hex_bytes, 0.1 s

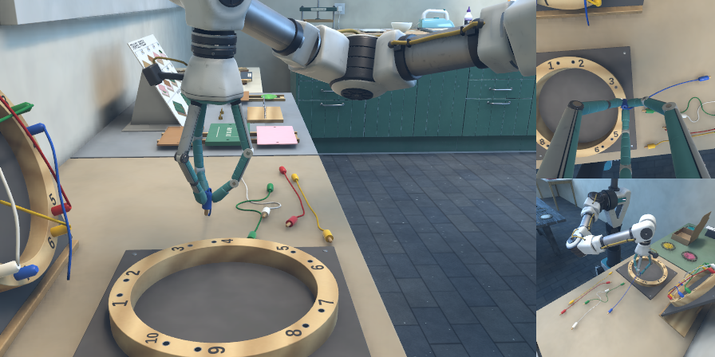R -89 272 724, -8 100 5, 54 0 84, 9, tips 0 -13 198, 8 5 198, -9 5 198. Base. Camera 1145, 0 32 95, 100 0 0

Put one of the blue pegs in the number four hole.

7EC8038417F97E9809FFF800800800800800800800800800800800800
